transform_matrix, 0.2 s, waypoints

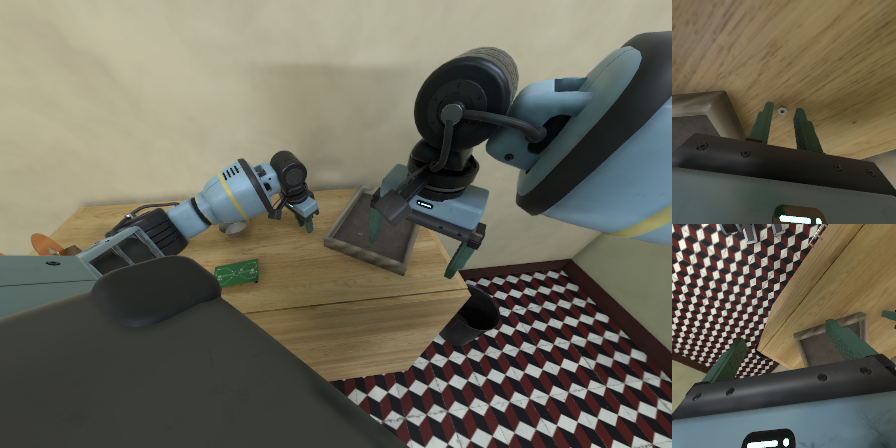R 426 69 1046, 0 0 -100, 0 100 0, 110. L 542 393 827, 13 -3 -99, 20 98 0, 30. Camera 183 45 1313, 60 39 -70, 55 -84 0
right matrix: -1.000 0.000 0.001 0.426 0.000 1.000 0.000 0.069 -0.001 0.000 -1.000 1.046; gripper: 0.110
left matrix: -0.971 0.200 0.129 0.542 0.198 0.980 -0.027 0.393 -0.132 -0.001 -0.991 0.827; gripper: 0.030

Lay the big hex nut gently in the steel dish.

right matrix: -1.000 0.000 0.001 0.426 0.000 1.000 0.000 0.069 -0.001 0.000 -1.000 1.045
left matrix: -0.971 0.200 0.129 0.552 0.198 0.980 -0.027 0.390 -0.132 -0.001 -0.991 0.821
